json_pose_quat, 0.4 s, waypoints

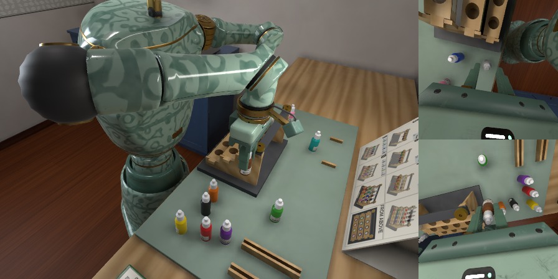R 491 -156 975, 0 0 -100, 0 -100 0, 24. L 364 182 929, 0 -24 -97, -100 0 0, 36. Base. Camera 621 -536 1347, -40 67 -63, 85 53 2
{"right": {"position": [0.491, -0.156, 0.975], "rotation": [0.001, -1.000, 0.000, -0.001], "gripper": 0.024}, "left": {"position": [0.364, 0.182, 0.929], "rotation": [0.087, 0.703, -0.700, 0.087], "gripper": 0.036}, "base": [0.000, 0.000, 0.000]}

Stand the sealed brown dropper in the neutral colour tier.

{"right": {"position": [0.477, -0.081, 1.037], "rotation": [0.000, -1.000, -0.001, 0.001], "gripper": 0.018}, "left": {"position": [0.364, 0.183, 0.929]}}
